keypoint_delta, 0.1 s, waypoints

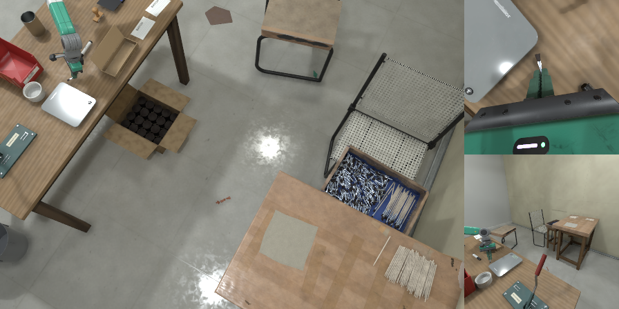R -778 1637 997, -30 94 -17, -52 -1 85, 3. Base. Camera 1867, 0 94 34, 100 0 0

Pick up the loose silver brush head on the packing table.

R491501510510500492509501481
